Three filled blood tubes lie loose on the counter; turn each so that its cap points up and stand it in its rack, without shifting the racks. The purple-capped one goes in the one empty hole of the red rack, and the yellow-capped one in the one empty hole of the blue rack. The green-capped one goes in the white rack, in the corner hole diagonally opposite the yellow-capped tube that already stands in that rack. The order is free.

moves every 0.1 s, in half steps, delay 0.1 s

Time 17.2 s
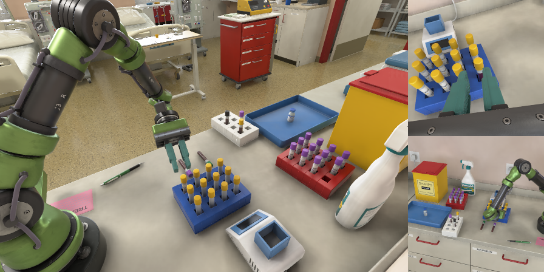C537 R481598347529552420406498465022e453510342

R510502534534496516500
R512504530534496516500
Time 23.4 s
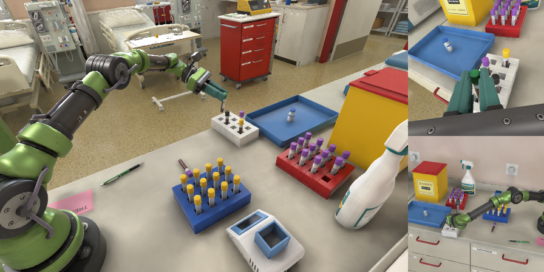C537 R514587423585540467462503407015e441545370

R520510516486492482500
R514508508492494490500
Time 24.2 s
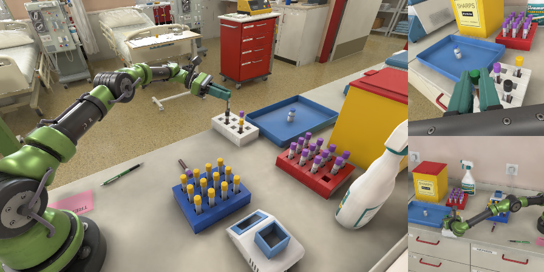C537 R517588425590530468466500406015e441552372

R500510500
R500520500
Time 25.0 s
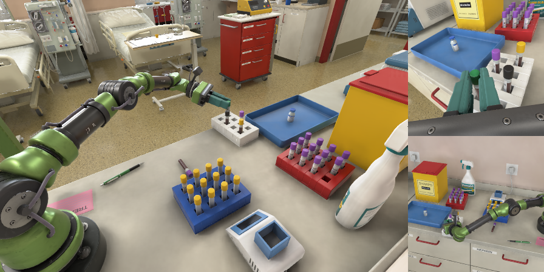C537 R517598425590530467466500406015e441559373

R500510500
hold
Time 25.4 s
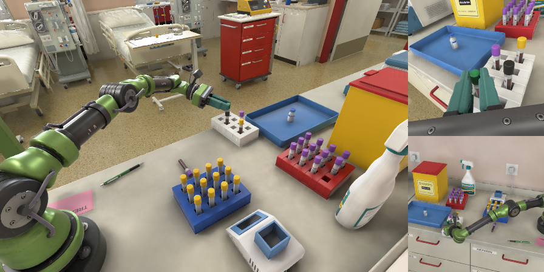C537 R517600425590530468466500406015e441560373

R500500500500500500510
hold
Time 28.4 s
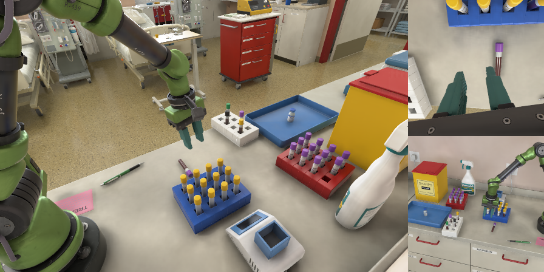C537 R486599367508600505421509440032e449495311

R486530460520510528500
R488534464522512528500
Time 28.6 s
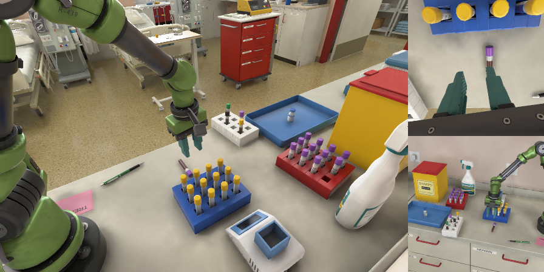C537 R484602363498599512418505443032e452495306

R488536472518512524500
R490538482514508516500
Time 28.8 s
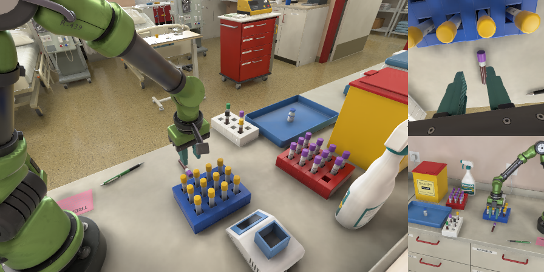C537 R483606359489597520415501448032e456497302

R494530490508504508500
R498514494
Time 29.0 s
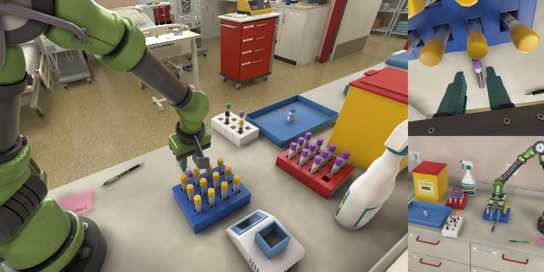C537 R482610358486596524414500449032e459499300

hold
R500500500
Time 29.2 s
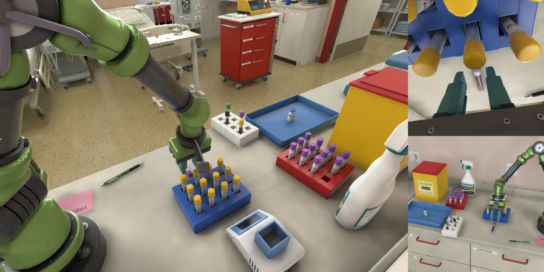C537 R482610358486596524414500449032e459499300

hold
R500506502
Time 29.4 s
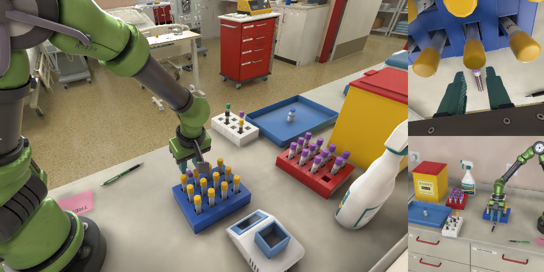C537 R482610358486596524414500449032e459499300

R500518502500500502500
R498526504
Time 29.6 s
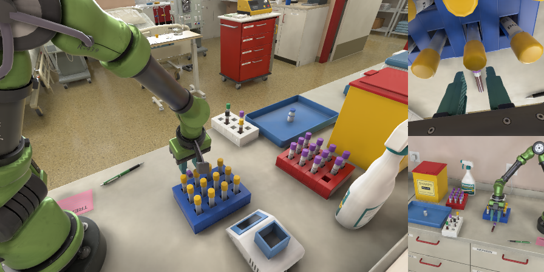C537 R482612358486596524414500449032e460500300

R498528504
R496526502
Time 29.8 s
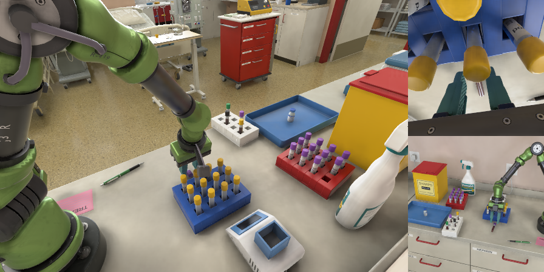C537 R482615359485596524414499449032e463502301

R498520502
R500512502
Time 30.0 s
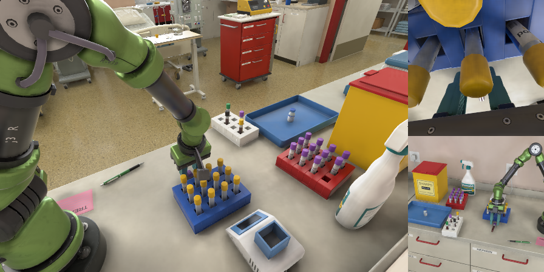C537 R481617359485596524414499449032e464503302

hold
hold
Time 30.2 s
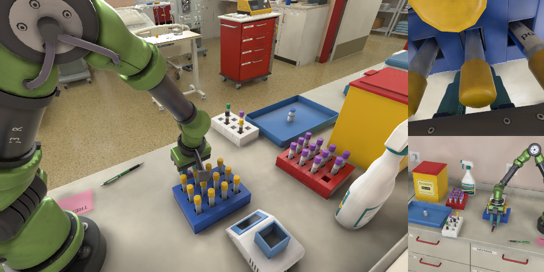C537 R481618359485596524414499449032e465503302

R500500500500500500479
hold
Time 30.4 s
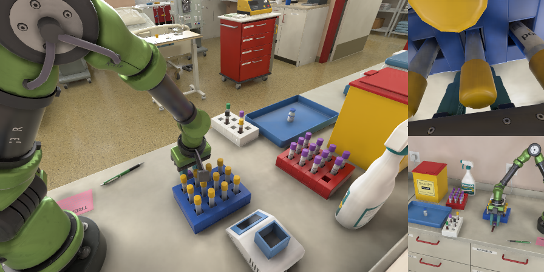C537 R482618359485596524414499449032e465503302

hold
hold
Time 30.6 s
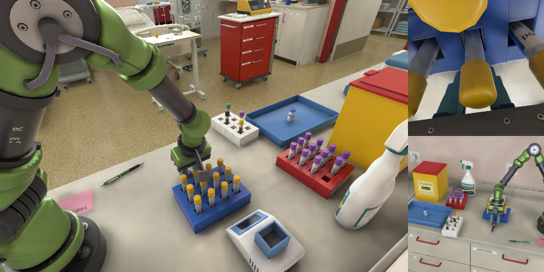C537 R481618359485596524414499449031e465503302

hold
hold
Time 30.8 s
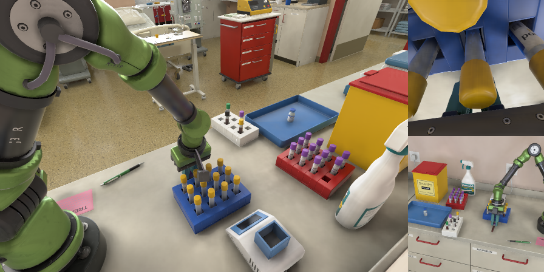C537 R481618359485596524414499449015e465503302

hold
hold
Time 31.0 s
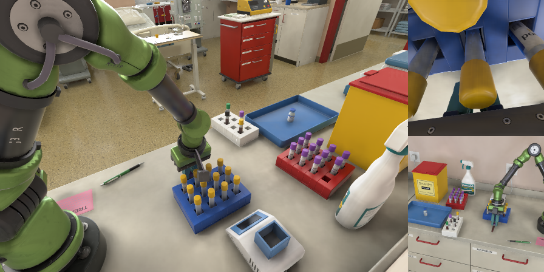C537 R481618359485596524414499449015e465503302

R502476498
R506450498500498498500
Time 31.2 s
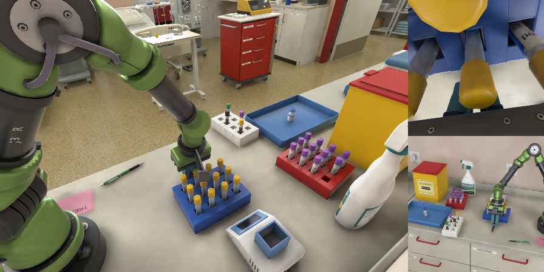C537 R482616359485596524414500449015e463502301

R518428494500492490500
R530420492502486484500
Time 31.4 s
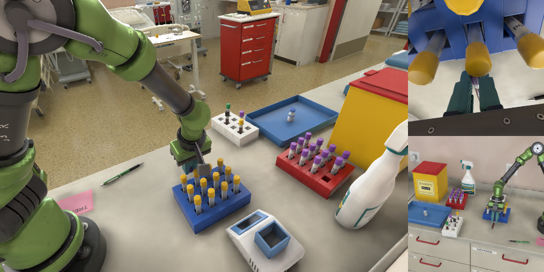C537 R483608358488596523415503447015e458498300

R538426490502480478500
R540440488502478474500
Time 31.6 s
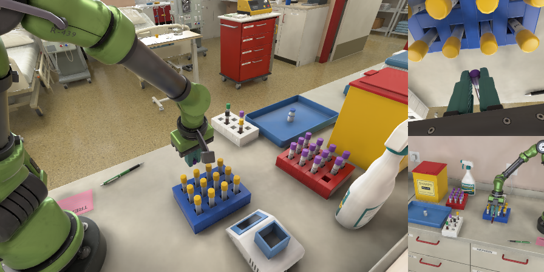C537 R488600357494597524420510441015e451495298

R542452488502476472500
R544460488502476472500
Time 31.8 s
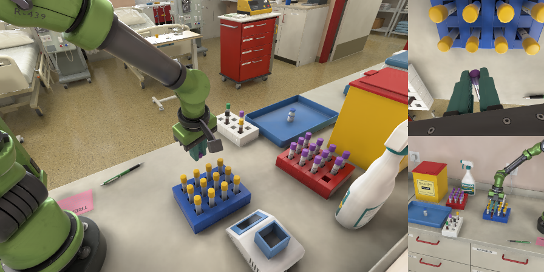C537 R492594356503597524427518434015e446493297

R548464486502478470500
R550468486502478470500
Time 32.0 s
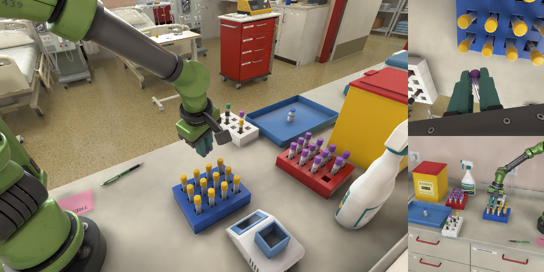C537 R497590354511596525436526428015e443491297

R550472486502478470500
R552474486500478470500
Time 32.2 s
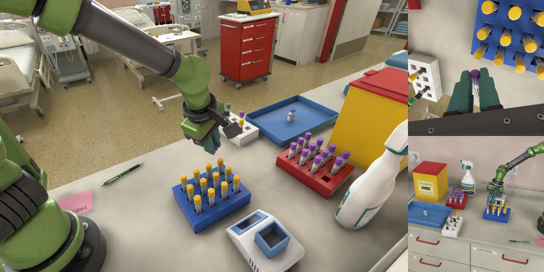C537 R503587353520594527445534423015e441491296

R554478486500478470500e488496502
R556480486500478470500e490498504
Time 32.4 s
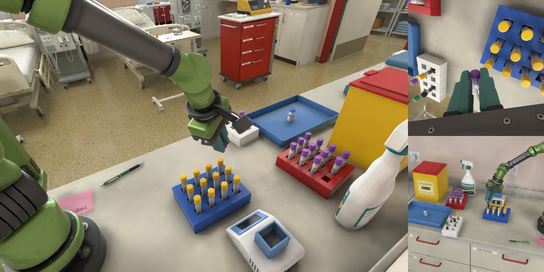C537 R509585351528592529456539419015e439490296

R556482488498480468500e496498502
R556484486498480468500
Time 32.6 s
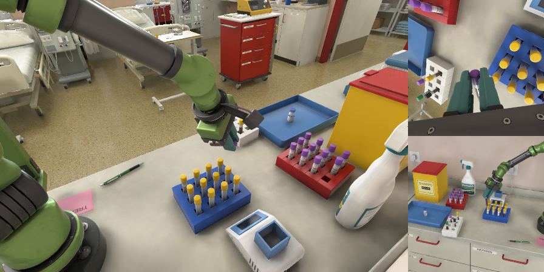C537 R515583350536588531468543416015e439490296

R556486486496480468500
R556488486496482468500
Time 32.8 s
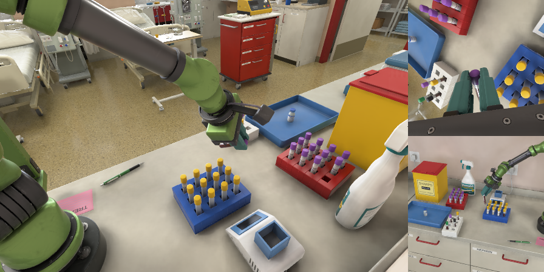C537 R521581348544584533480545413015e440491295

R558490487496482468500
R558492487494482468500
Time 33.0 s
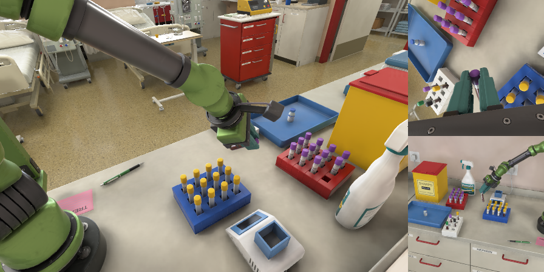C537 R527580347551578535491545411015e442492293

R558494487494484468500
R558496487494484466500
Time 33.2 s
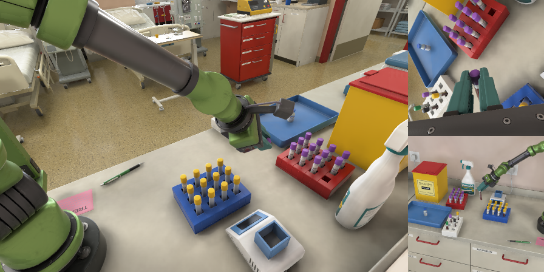C537 R534579345558573536502543410015e445493292

R558498489492484466500
R558500489490484468500
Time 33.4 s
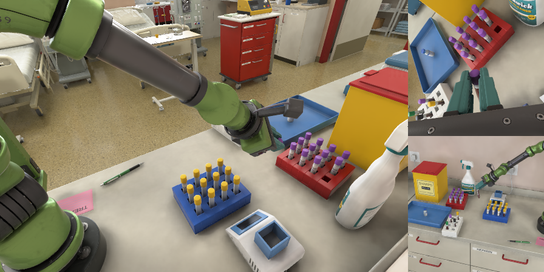C537 R540579344565566538514539409015e449494292

R558502489490484468500
R556504492490486466500
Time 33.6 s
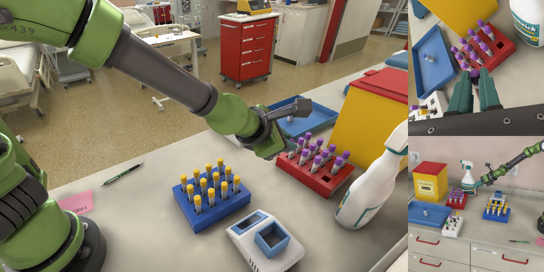C537 R547579343570559540524533409015e453496293

R556506492490486466500
R556506494490486468500
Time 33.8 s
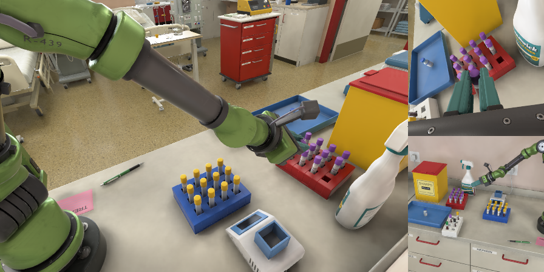C537 R553580342575552542533526409015e457498294

R556510496490486468500e546530514
R556514496488488468500e548532524
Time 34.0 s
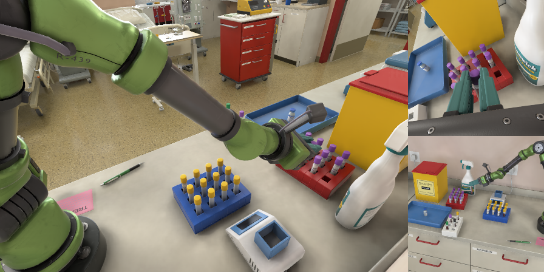C537 R559581342578544544540518410015e462501296

R558522499488488468500e552540528
R560528503490488470500e556548526
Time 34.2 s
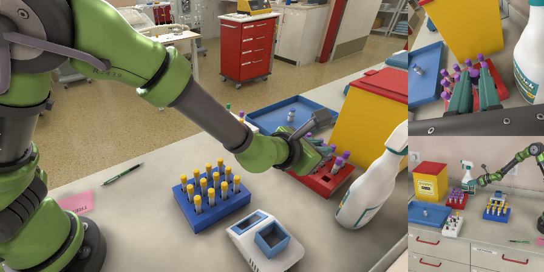C537 R566583341581537546546509412015e468506298

R550530508492492480500e548546524
R538526510496496490500e534536524
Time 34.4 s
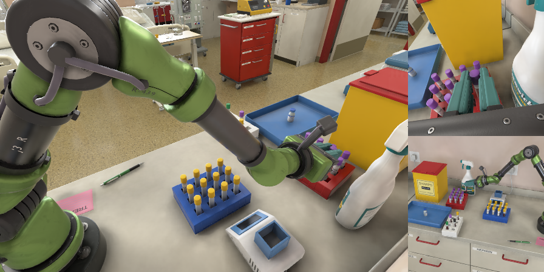C537 R571587342582531548550502413015e474511301

R520516506
hold
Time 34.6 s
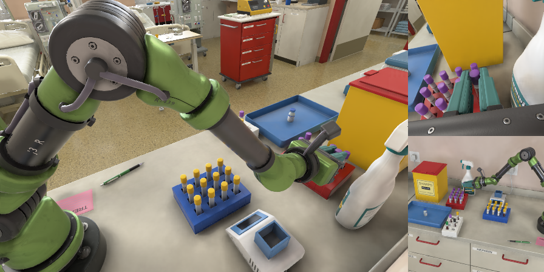C537 R574589343582530548550500414015e476514303

R500500500
hold
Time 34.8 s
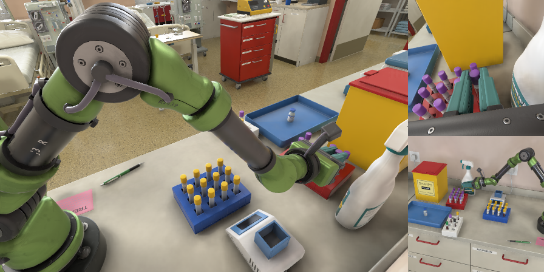C537 R574589343582530548550500414015e476514303

hold
R498508500
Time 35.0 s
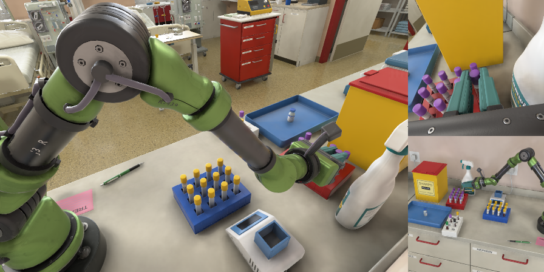C537 R574589343582530548550501414015e476514303

R498518500500500498500
R498526502
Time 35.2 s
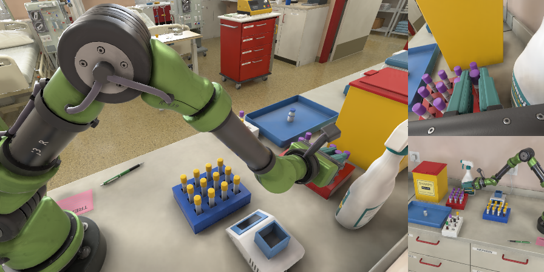C537 R574591343582530548550500414015e477515303

R498530502e512516514
R500530500e512516522
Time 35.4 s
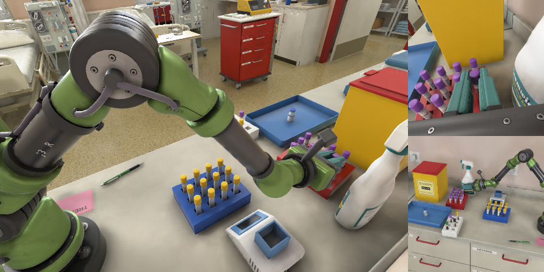C537 R573594343583530548550500414015e478516304

R500530500
R500524498
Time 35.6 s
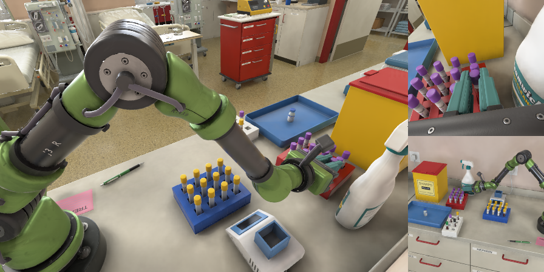C537 R573598343583530548550500414015e480518306

R500520498
R500510500
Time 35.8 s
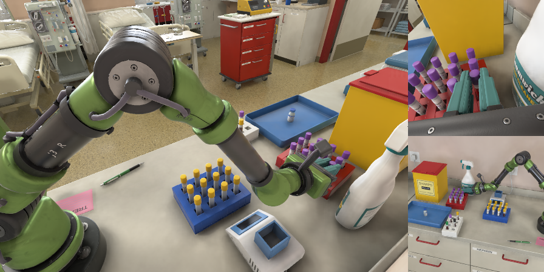C537 R574599343583530548550500414015e481520306

R500504500
hold
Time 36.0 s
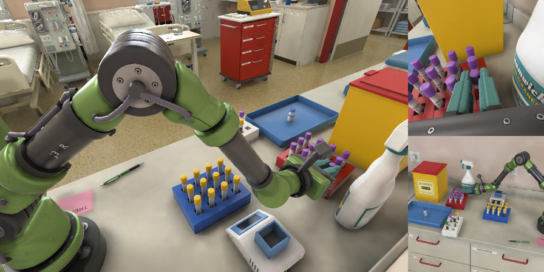C537 R574600343583530548550500414015e481520306

hold
R500500500500500500510
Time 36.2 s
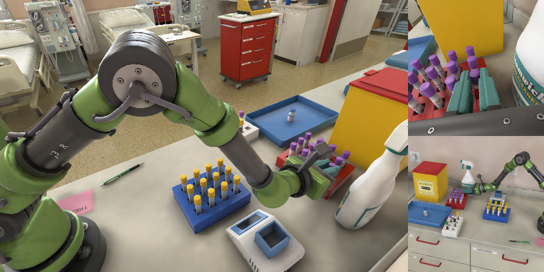C537 R574600343583530548550500414015e481520306

hold
hold
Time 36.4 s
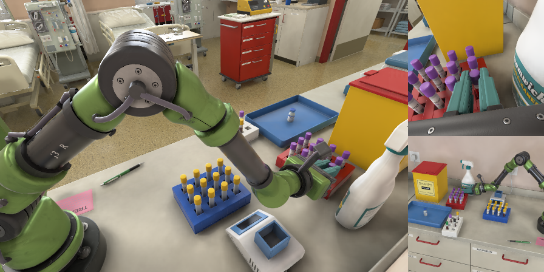C537 R574600343583530548550500414022e481520306

hold
R500498500
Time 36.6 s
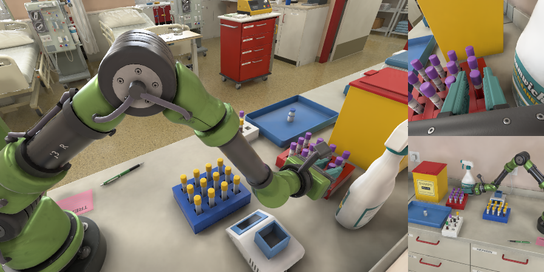C537 R574600343583530548550500414025e481520306

R500484500
R500466500
